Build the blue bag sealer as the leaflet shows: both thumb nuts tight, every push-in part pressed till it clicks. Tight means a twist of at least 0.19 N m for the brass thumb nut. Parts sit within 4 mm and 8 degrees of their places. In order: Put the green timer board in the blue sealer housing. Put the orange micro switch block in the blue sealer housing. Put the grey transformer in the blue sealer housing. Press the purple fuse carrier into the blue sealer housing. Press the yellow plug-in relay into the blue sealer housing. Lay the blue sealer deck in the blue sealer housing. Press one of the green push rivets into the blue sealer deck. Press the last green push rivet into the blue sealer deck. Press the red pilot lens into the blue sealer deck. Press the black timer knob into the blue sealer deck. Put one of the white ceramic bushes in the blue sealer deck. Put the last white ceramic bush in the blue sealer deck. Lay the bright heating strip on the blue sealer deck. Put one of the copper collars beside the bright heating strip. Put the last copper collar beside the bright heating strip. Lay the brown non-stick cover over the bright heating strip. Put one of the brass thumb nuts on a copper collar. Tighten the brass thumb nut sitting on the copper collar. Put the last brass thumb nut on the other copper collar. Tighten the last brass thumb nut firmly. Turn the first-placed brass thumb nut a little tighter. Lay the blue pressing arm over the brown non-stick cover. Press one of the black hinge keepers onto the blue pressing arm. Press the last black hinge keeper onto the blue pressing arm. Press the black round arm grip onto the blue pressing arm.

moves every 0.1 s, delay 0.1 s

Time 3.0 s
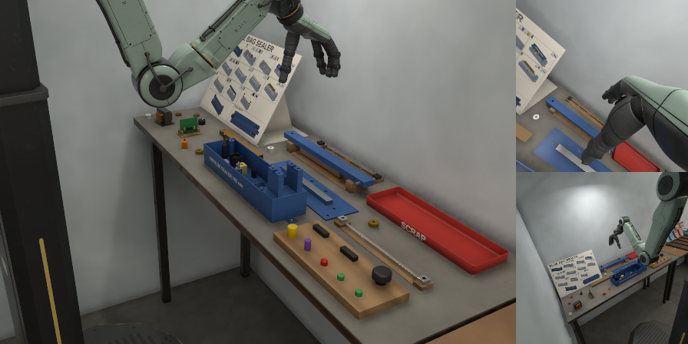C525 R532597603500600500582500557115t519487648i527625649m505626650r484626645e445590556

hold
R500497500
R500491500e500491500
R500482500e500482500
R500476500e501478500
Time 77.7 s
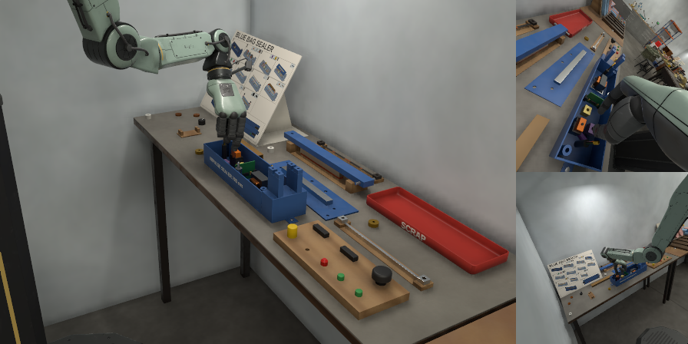C525 R484644601492600503534506406012t518534648i522578651m508552589r487548580e422570560

R502503506501514504500t501501500
R500505509501512504500
R498507510501509504500
R497508509501507504500i499500500
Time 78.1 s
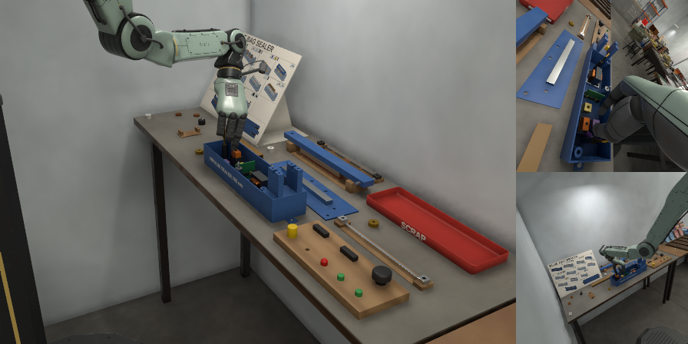C525 R485645604487599507512509401010t519536648i521577650m508552589r487548580e429566566

R497507507501505503500
R498504505501503502500
R499502503501502501500t501501500
hold
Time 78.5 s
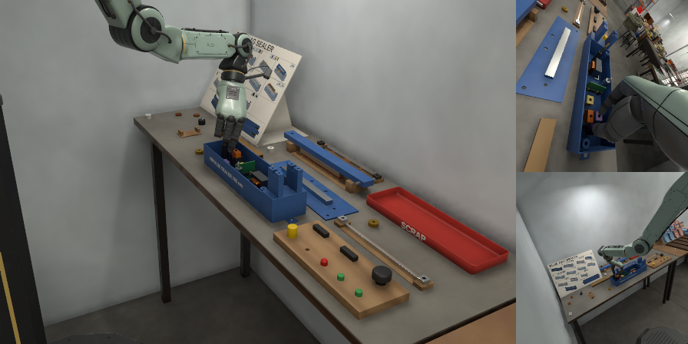C525 R483648607484598509504510401010t519536649i521577650m508552589r487548580e433563570

hold
hold
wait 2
R500504500
R500508501500499500500
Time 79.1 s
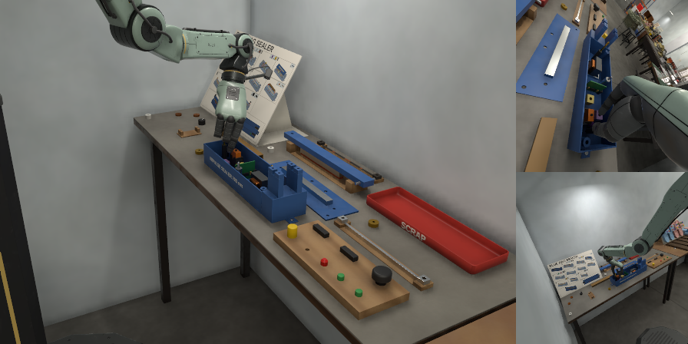C525 R483648608483598510503511401009t519536649i521577650m508552589r487548580e434563571

R500510501500498499500
R500509501
R500509501
R500509500500499500500
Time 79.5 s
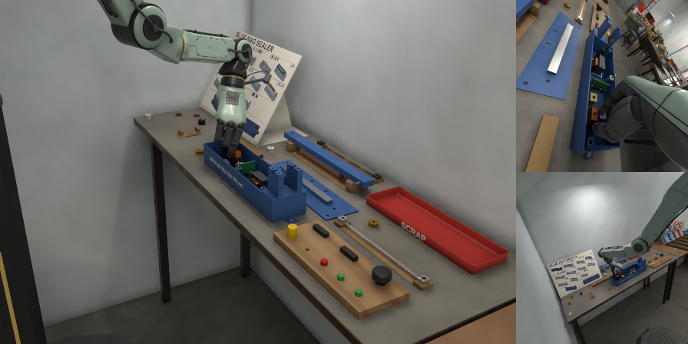C525 R483652608484598510505511401009t520536649i521577650m508552589r487548580e434562572

hold
R501501500
hold
R500500500
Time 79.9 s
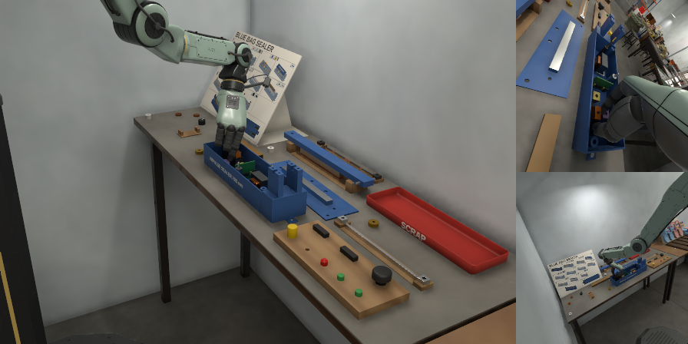C525 R484655608484598509506510401009t520536649i521577650m508552589r487548580e435561573

hold
hold
R500502500
R500504500
R500505500
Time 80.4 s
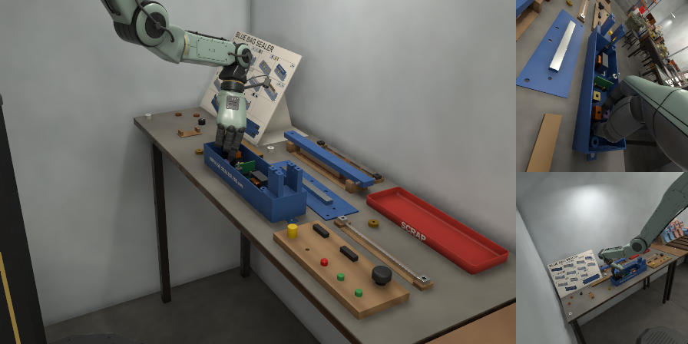C525 R484655608484598509506510401009t520536649i521577650m508552589r487548580e435561573

R500505500
R500505500
R500504500i500500501
hold
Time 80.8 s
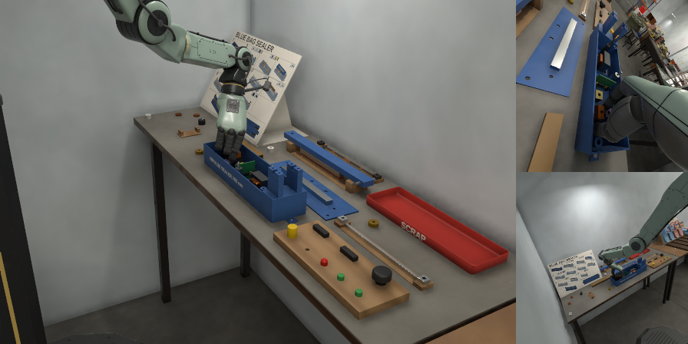C525 R484658608484598509506511401009t520537649i521577650m508552589r487548580e436560574

R500501500t500503499i500497499r500500499
Rt500507498i501492498m500500497r500500496
Rt500499500i500500499m500500501r500500499
Rm500500501r500500501
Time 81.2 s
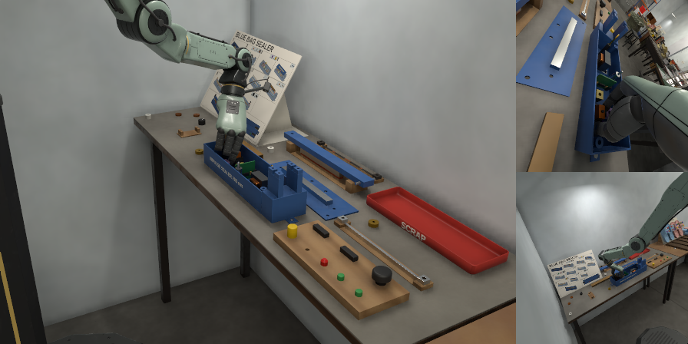C525 R484658608484598510505511401005t520539648i521574650m508552588r487548578e437560575

Rt500497501i500502500
Ri500501501
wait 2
R500502500
R500503500
R500504500
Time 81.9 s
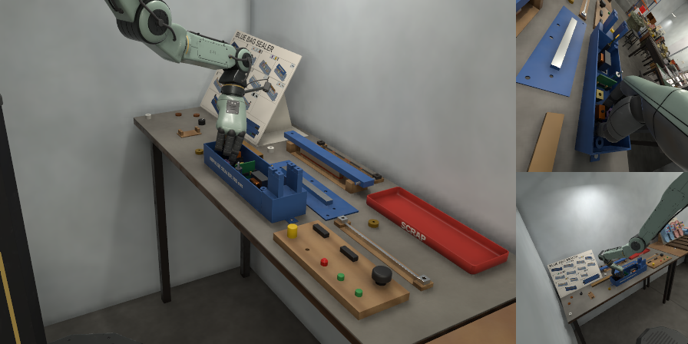C525 R484658608484598510506511401009t519536649i521577651m508552590r487548580e437559575

R500504500
R499504500
R499505500
Ri499500499
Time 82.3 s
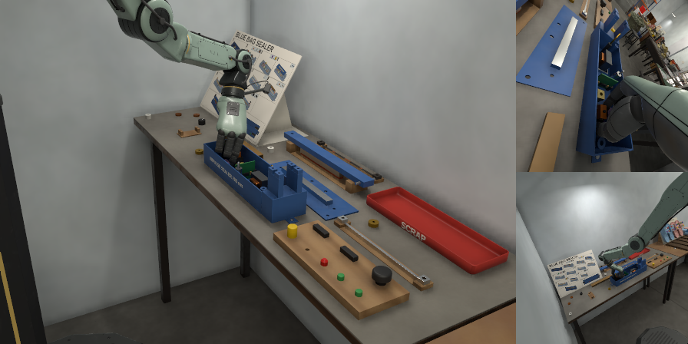C525 R484659608484598509506510401008t519537649i521575650m508552590r487548580e437559576

hold
hold
Ri499502500
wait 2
R499503501499501500500t500502500i499500500
R498503501498501500500t501507499i501495499m500500498r500500498
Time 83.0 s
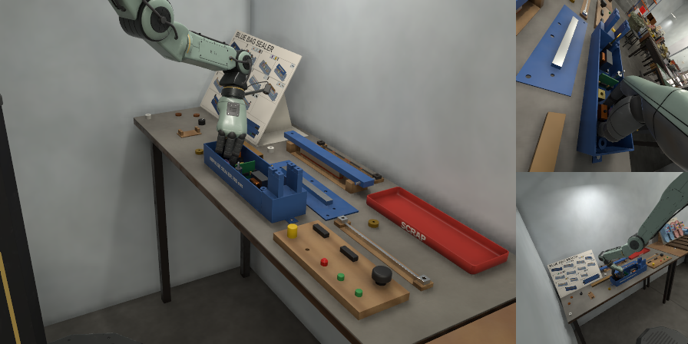C525 R484660608484598509506510401007t519537649i521575650m508552590r487548580e438558576

R498502502497500500500t501511497i501490497m500499496r500500496
R498502502496501500500t501511497i502489497
R498502502497501499500t501511497i502488497m500500496r500500496
R498501502497501499500m500500496r500500497
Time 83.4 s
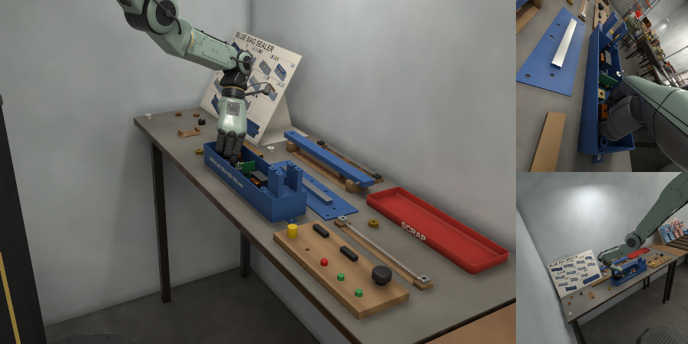C525 R484660608484599505505506400004t519540648i521574650m508552587r487549576e441555581

R498501502497500500500t502509497i502490497m500500496r500500497
Rt501507498i501493498m500500496r500500497
Rt501504499i501496499m500500496r500501497
Rt500502499i500497499m500500496r500501497
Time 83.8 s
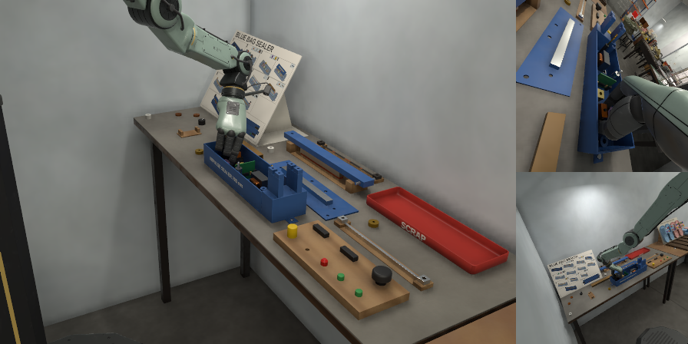C525 R484660608484599504504505400002t519541648i521573650m508552582r487549573e442553582

Rt500501499i500498499m500501498r500502498
Ri500499500m500501501r500501501
Rt501500500m500500504r500500503
Rt501499500i500500501m500500505r500499504
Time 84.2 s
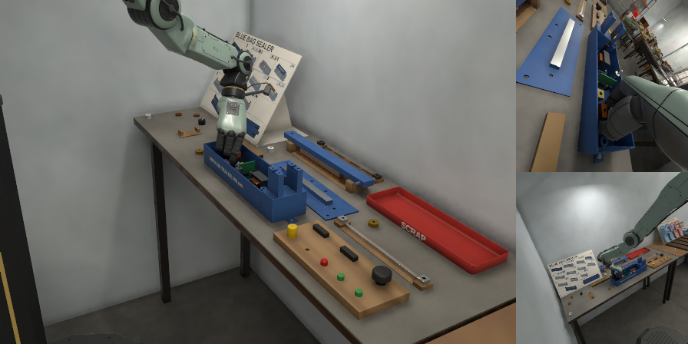C525 R484660608484599504504505400003t519541648i521574650m508553579r487551570e442553582

Ri500500499m500500503
R499498501498499501500t501498500i500500499m500500503r500499503
R499495501499499502500t501497500i500501500m500499504r500499504
R500492501500499502500t500496500m499500506r500499505
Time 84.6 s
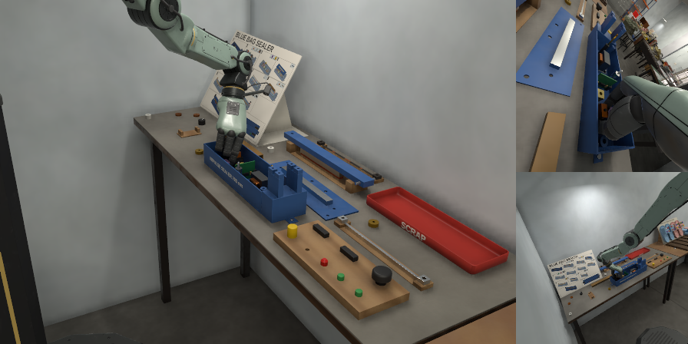C525 R484660608484599504504505400004t519541649i521574649m508553583r487549574e441553582

R500489501501499503500i500502501m499499504
R500490500501498503500t500495500m500500503
R501491500501498503500m500500501
R501492500501499503500
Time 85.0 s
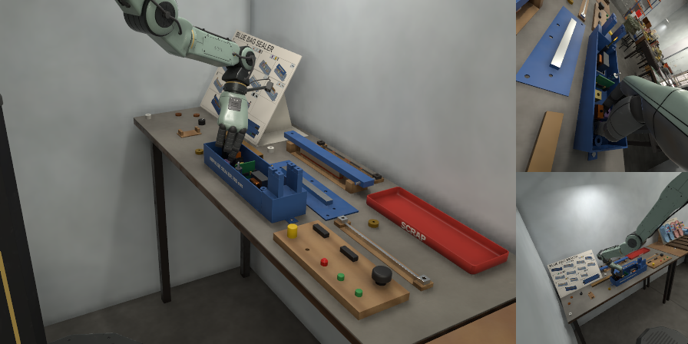C525 R483656608479598506506507400007t519538648i521576650m508552589r487548579e440556578

R501493499501499503500
R500496499t500501500
hold
hold
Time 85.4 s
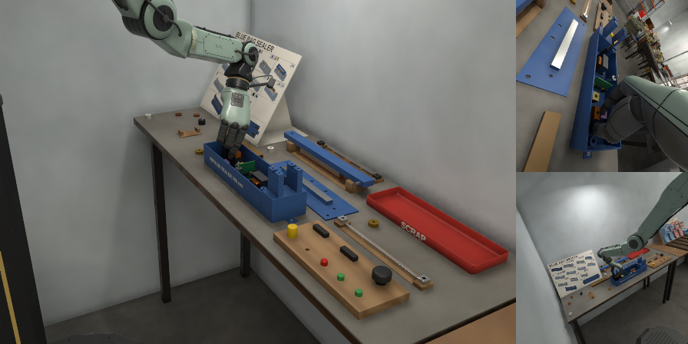C525 R484653608476597507507509401010t519535648i521577651m508552589r487548579e439558576

hold
hold
R500502500
R500508500e499509499
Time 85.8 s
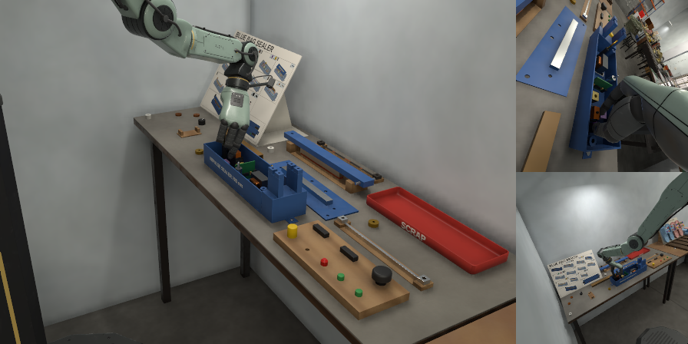C525 R484653608476597507507509401009t520536648i521577651m508552589r487548579e439558576

R500514500e499517498
R500514500e499517498
R500509500e499509499
hold
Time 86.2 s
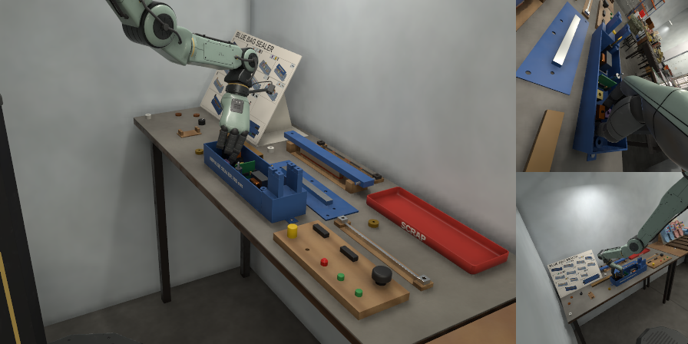C525 R484658608476597507507509401007t520538648i521576650m508552589r487548579e439563576

R500501501t500498501i499499500
R500501501500500500500
Ri499499499
hold
Rt500498500
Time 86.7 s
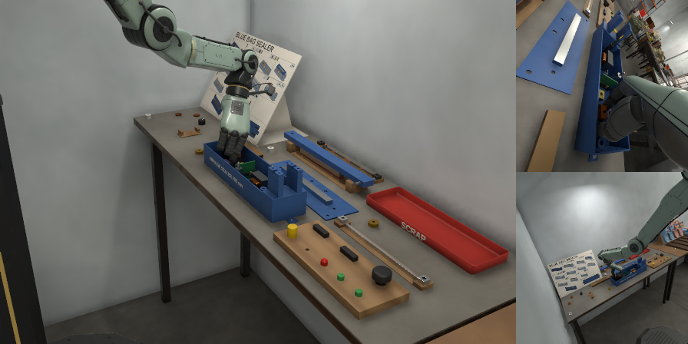C525 R484659608476597507507509401008t519537649i521576650m508552590r487548579e439564576

R500502501
R500503501
R500504501
R499504502
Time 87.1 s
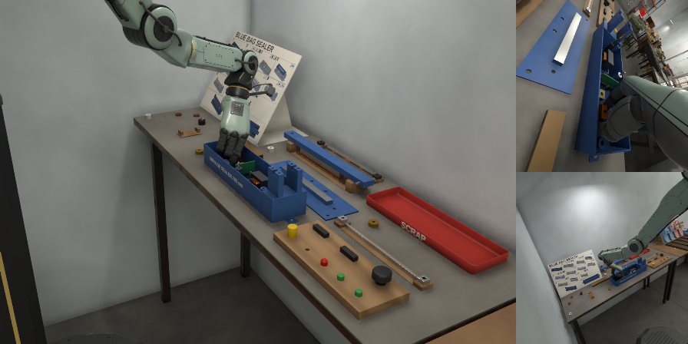C525 R484659608476597508507509401007t520538649i521575650m508552590r487548579e439563576

R499504502
R499504502
Rt500496501
Ri500501501
Ri499501501
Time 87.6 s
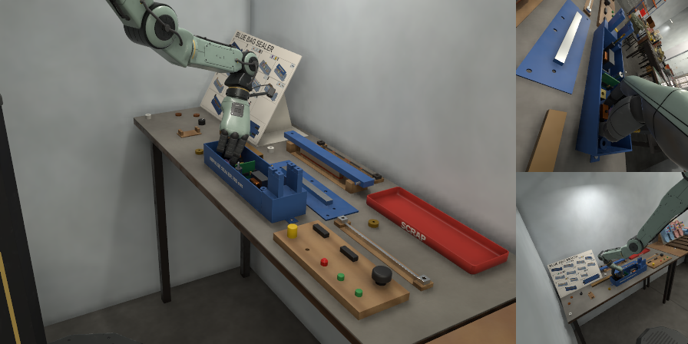C525 R484660608476597508507510401008t519537649i521576650m508552590r487548579e440563577

Rt500496500
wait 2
Rt500495501
Ri500499500
R498503502500501500500t500503500i501495499m500500499
R498503502501503500500t501509498i502490497m500500496r500500497
R498502502501504500500t501513496i502486496r500500496
R498502502501504500500m500500496
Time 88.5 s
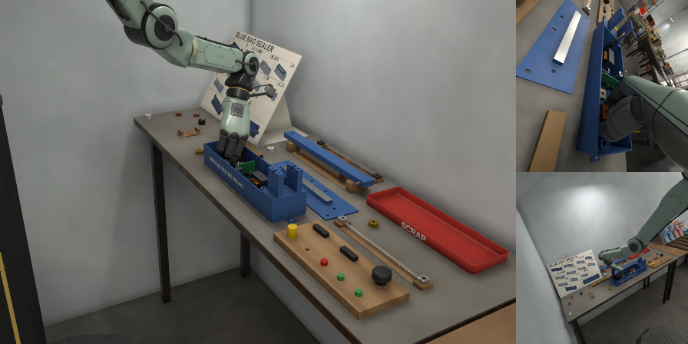C525 R484660608476597509505510401005t520539648i521574650m508552588r487548579e440563577

R498502502502504500500m500500496r500500497
R499501501502505500500m500500496r500500497
R498501501501504500500t501508498m500500496r500500497
Rm500500496r500500497
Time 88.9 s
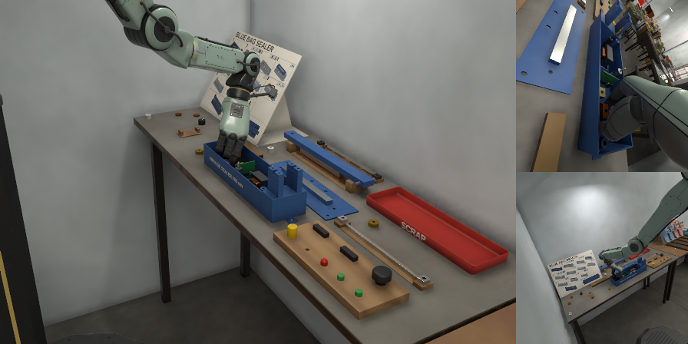C525 R484660608477596512498512401001t519542647i521571649m508552583r487549574e440563576

Rm500500496r500501497
hold
Rm500501497r500501497
hold
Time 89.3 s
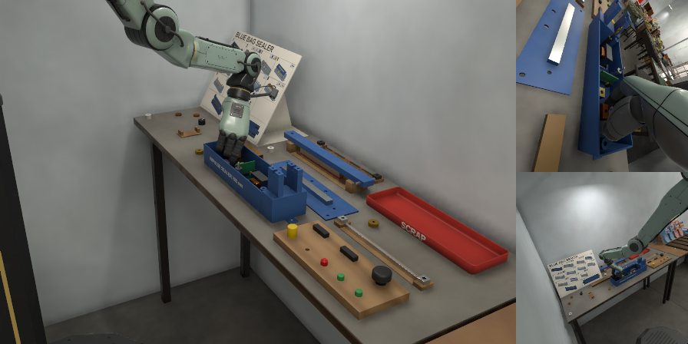C525 R484660608476596512498512401001t519542648i522571649m508552578r487549570e440563576

hold
Rm500501499r500501498
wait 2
Rt502506498i501493498
Rt500502500i500498500r500500501
Rt500501500i500499500
Rt500501500i500499500
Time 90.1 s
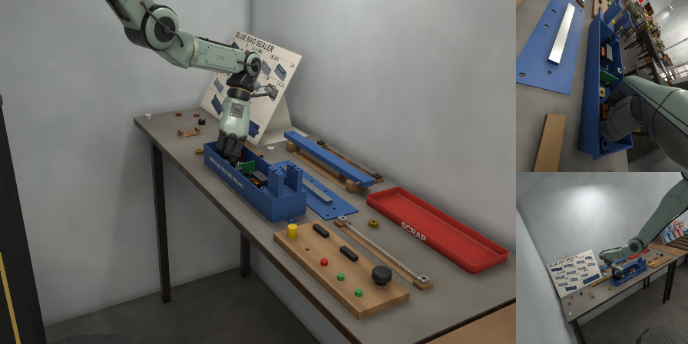C525 R483660608476596512498512401002t519541648i522571650m508554576r487551568e440563575

hold
R498502501
R498503501499500499500
R498503501499499498500r500499500
R499503501499499498500
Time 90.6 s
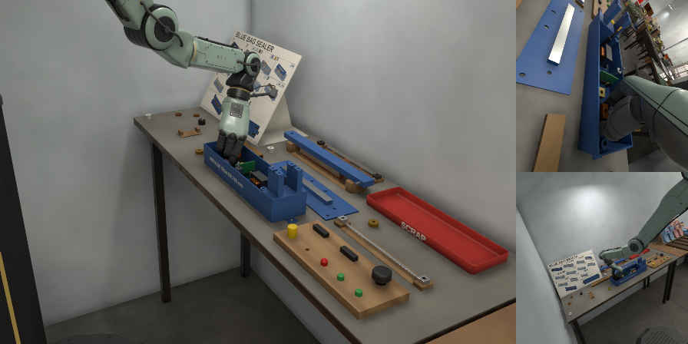C525 R483660609477597512498512401003t519541648i522571650m508554576r487551569e440563576

R499503501499499498500
R499503501499499498500t500502499r500500499
R499503501499500499500i500498499
hold
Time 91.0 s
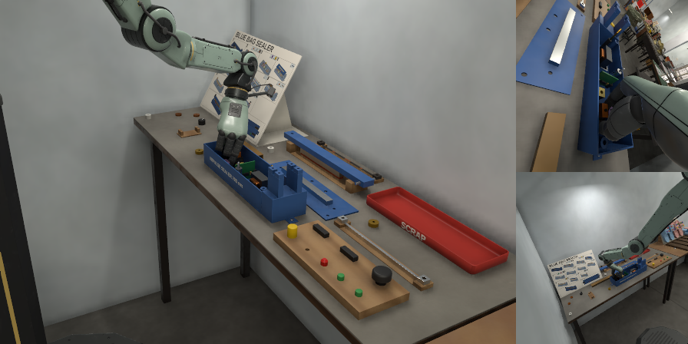C525 R483660608479597510500511401003t519541648i522571650m508554576r487551568e439564575

Rt500503499
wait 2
Rt500500499i500501500r500499500
Rt500499500
Ri500502500
hold
Rt501498500i500503500
hold
Ri500504500
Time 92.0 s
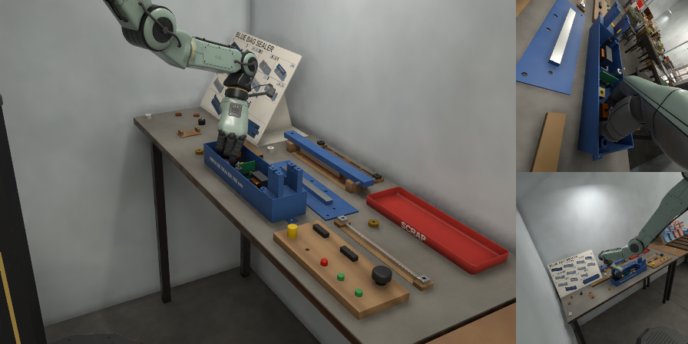C525 R483660608479597510500511401003t519541647i521571649m508554576r487551568e439564576

Rt501497500
R499502501i500505500r501499500
R499501501t500496501
R499501502t500495501
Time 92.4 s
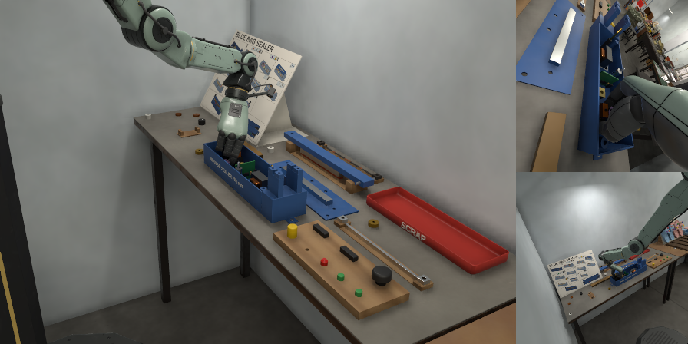C525 R483660609479597511500511401002t519542647i522571649m508554576r487551568e439564576

Ri499506501
Rt500494501
Ri499506501
Rt500493501
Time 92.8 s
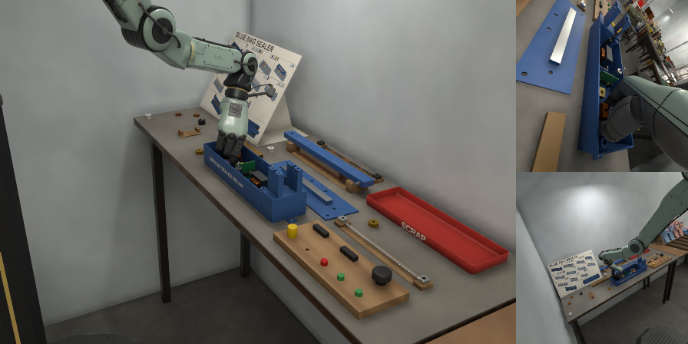C525 R483660609479597511501511401002t520542647i522572649m508554576r487550568e439564575

Rt500497501i499504501m500498513r500498511
Rt501506499i500495499m500498511r499498509
Rt502514496i502487496m500499505r499500504
Rt502515495i502485494m500500496r500500497
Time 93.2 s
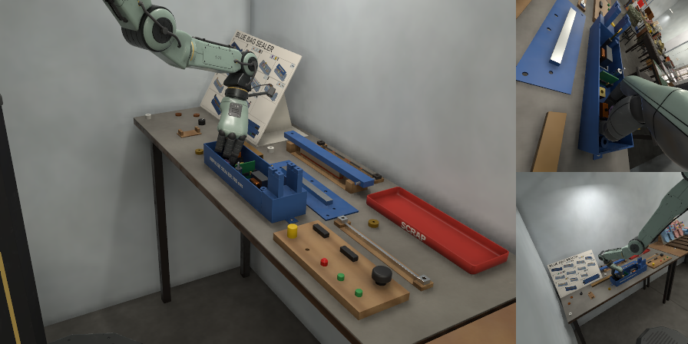C525 R483660609479597511500511401000t519543647i522573649m508552586r487548577e439564576

Rt502515495i502483494m500500496r500500497
R499501501m500500496r500500497
Rm500500496r500501497
Rr500501497
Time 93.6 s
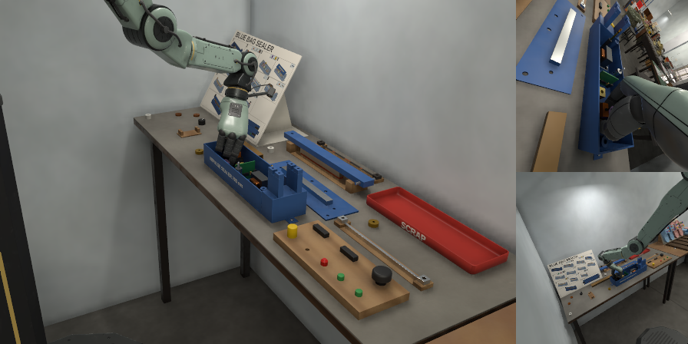C525 R483660609479597510501510401000t519544647i521572649m508552581r487549573e439564576

Rm500500497r500501497
hold
Rm500501498r500501497
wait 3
R499500501499499499500t502511497i502489497r500500499
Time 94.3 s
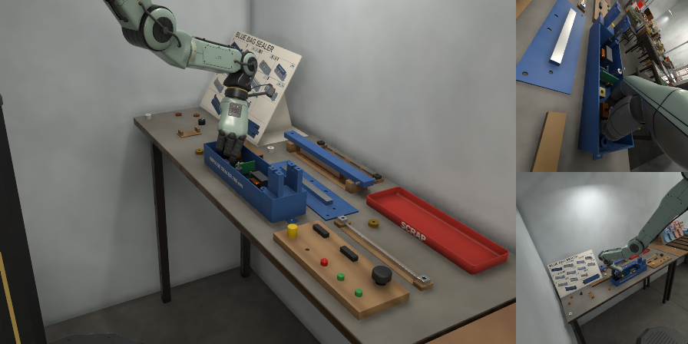C525 R483660609479597510501510401000t519544647i521571649m508553576r486551569e439564576

R500500500499497499500t501503499i501497499
R500499499499496499500t500499500i500501500r500500501
R501499498499496499500r500500501
R502499497499495499500t499499500i500501500
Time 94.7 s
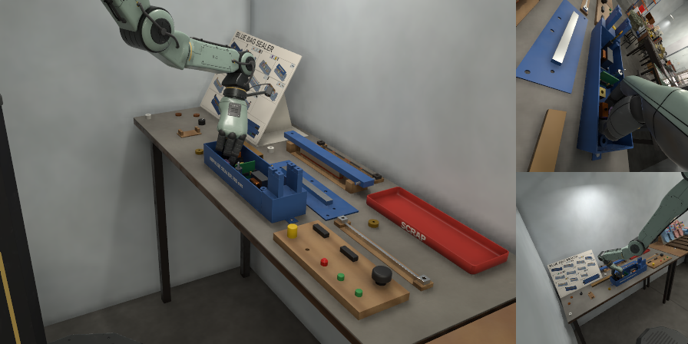C525 R483660609480598509505510401001t520543647i521572649m508553576r486551568e437565575

R503499497499495499500t499499500i500502500
R503499497498495499500t499499500i500503500
R503499497498495499500t499500499i500503500
Rt498501499
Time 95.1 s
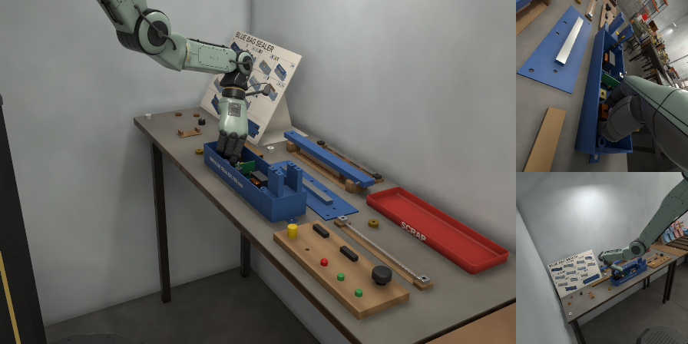C525 R484660608480598506512509401006t520539648i521574649m508553576r486552569e436566574

Rt498503498
Ri500500499
Rt499505498
R501499499500499500500t499506498i500499499
Rt500500501i499504501m499499513r500497511
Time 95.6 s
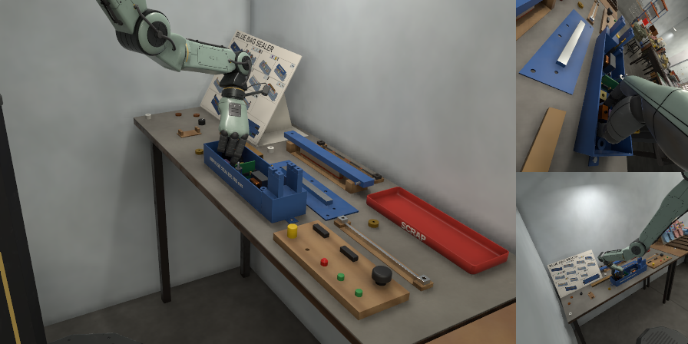C525 R484660607480598505514508401009t519536648i521577649m508553576r486552569e436566574

Rr500497510
Rt501505499i500498500m500500509r500498507
Rt501510497i501492498m500501498r500501497
Rt501511497m500500496r500500496
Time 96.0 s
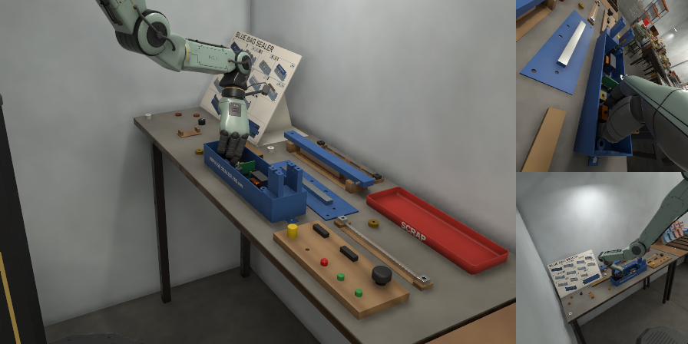C525 R484660607480598505515508401010t519536649i520578649m508552588r486549579e435566574

R501501500m500500496
R501502500m500500496r500500497
Rt501509498r500500497
R501502500t501508498i501495499m500500496r500501497
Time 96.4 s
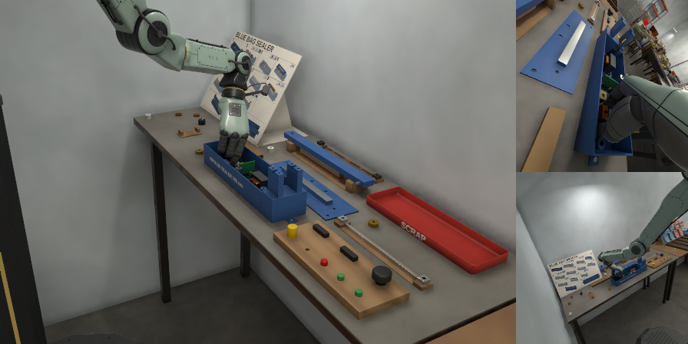C525 R484660607480598505515508401008t519538648i521576649m508552583r486549574e436566575

R501503500m500500496r500501497
Rt501507498i501496499r500501497
Rt501506499i500497500m500501497r500501497
Rt501505499
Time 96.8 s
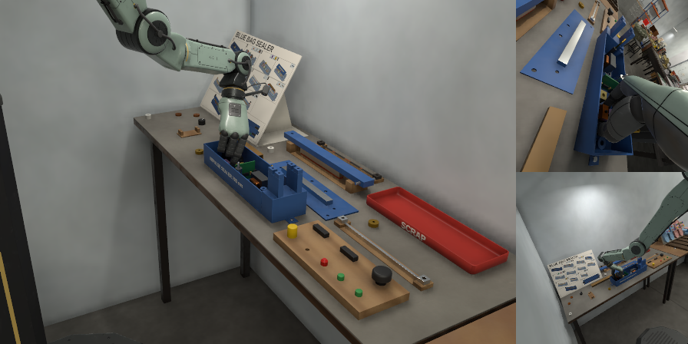C525 R484660607480598505515508401007t519538648i521576649m508553578r486550570e436566575

Rr500501498
Rt501503499i500498499r500501500
Rt501502500i500500499m500500502r500500502
Rt501501500i500501500m500500504r500499503
Rm500499505r500498504
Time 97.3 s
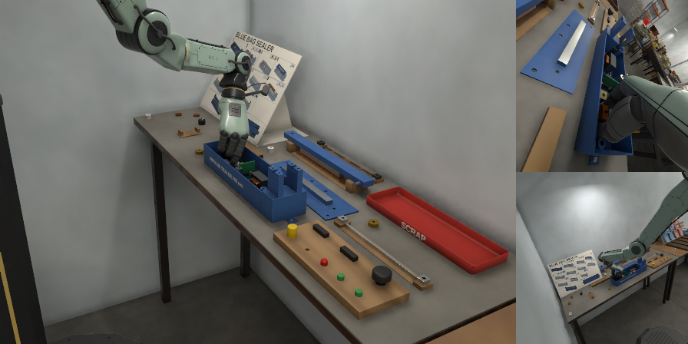C525 R484660607480598505515508401008t519538648i521577649m508553577r486551569e436566575

Rt501504499i500497500r500499503
R501501499t501506499m500501500r500501500
R500499500t501507498i501495499m500501498r500501498
R500499500499501500500t501512497i501491498
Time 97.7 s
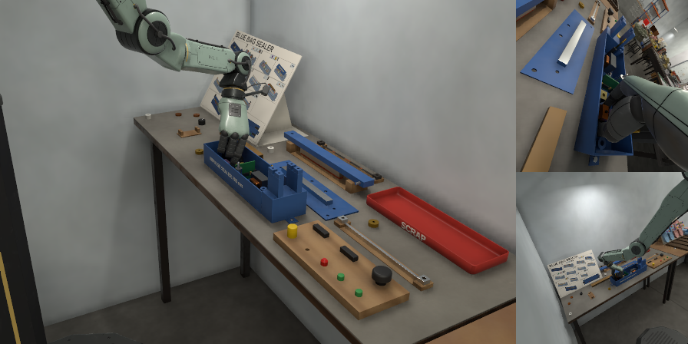C525 R484660607480598505515508401008t519537648i521577649m508553581r486550572e436566574

R500499500499502500500t501513496i502489497m500500497r500500498
R500499500498502500500t501514496i502488497r500501498
R501499501498502500500t501514496r500501498
R501500501498502500500m500501499r500501498
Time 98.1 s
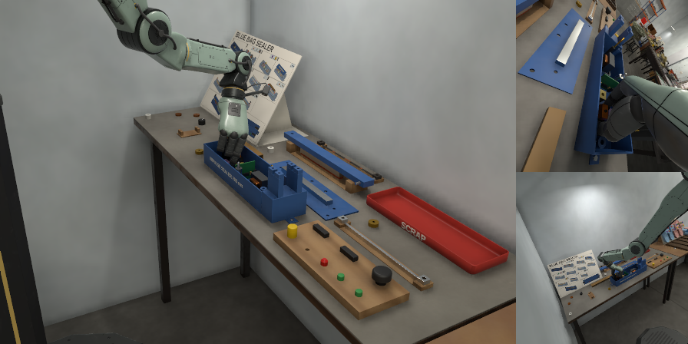C525 R484660608480598504512507401006t520539648i521574649m508554577r486551569e436565576

R501500501498502500500
R501500501498503500500m500500499
R500500502498503501500
R500500502498503501500
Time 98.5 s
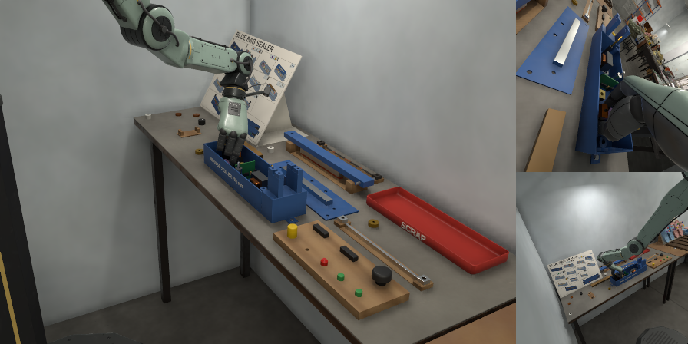C525 R484660608480598504508506401004t519540648i521573649m508554576r486552567e438563577

R499501502498504500500
R499501502498504500500
R499501503499504501500
hold
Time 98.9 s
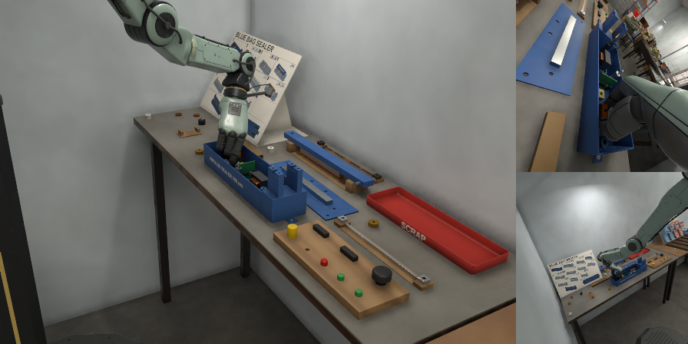C525 R484660608480598504503505400003t519541648i522573649m508554576r486552567e440562579

hold
Rt503512496
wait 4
R498501503
Rt504512496
hold
hold
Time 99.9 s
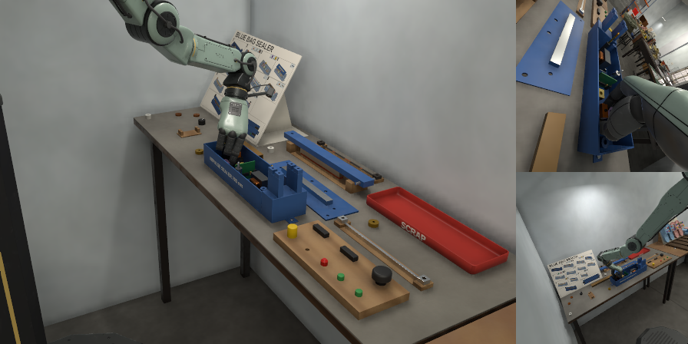C525 R484660608480598505502506400003t519541648i522573649m508554576r486553568e440561579

R498501502499503501500
R498501502499504501500
R499501502499504502500
R499501502500504502500
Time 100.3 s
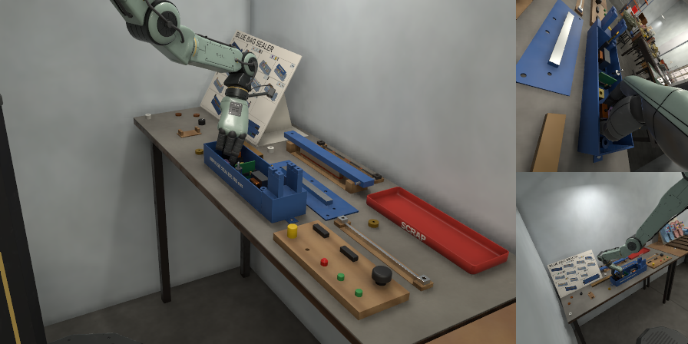C525 R484660608479598506500506400003t519541648i522572649m508554576r486553568e441561579

R498500502500504502500
R498500502500504502500t505513496i500493498
R498500501501505502500
hold
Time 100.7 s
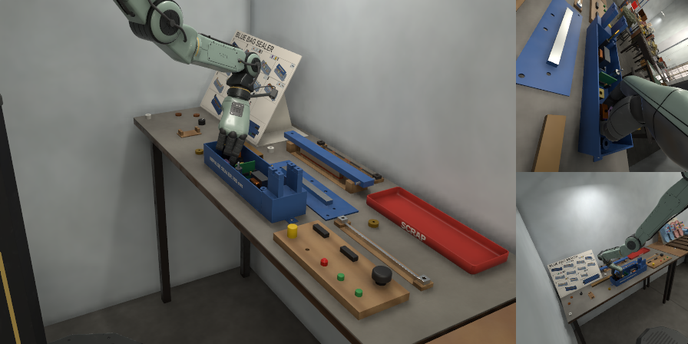C525 R484660608477597508497507400003t519541648i522572649m508554576r486553568e442560579

R497501501500504501500
hold
hold
Rt507513496
